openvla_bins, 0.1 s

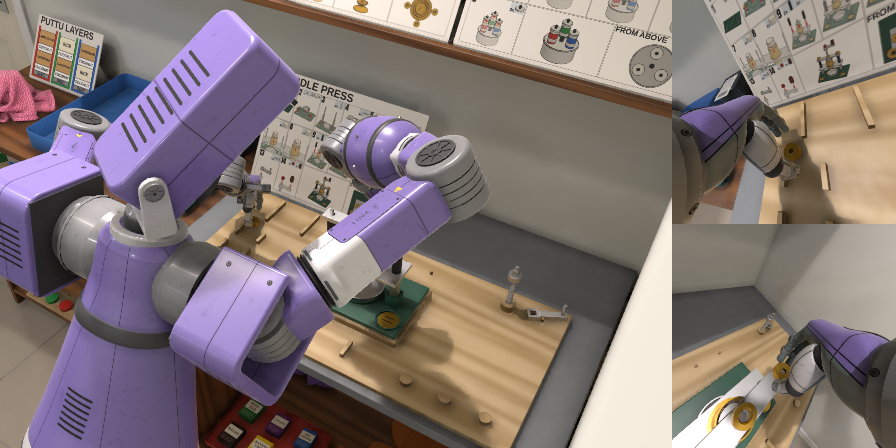R 122 19 1314, -1 76 65, 98 14 -15, 29, tips 14 24 125, 24 68 126, 6 69 125, -10 43 56. L -197 -26 1640, 0 76 65, -13 65 -75, 54, tips 15 -12 125, 23 -81 126, 7 -81 126, -10 -41 66. Base. Camera 1100, 1 -76 -65

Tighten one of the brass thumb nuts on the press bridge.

128 128 128 128 96 100 84 128 127 127 128 128 128 128 128 128 128 128 129 128 128 128 128 128 128 143 128 128 128 128 128 128 128 128 128 128 128 128 128 128 128
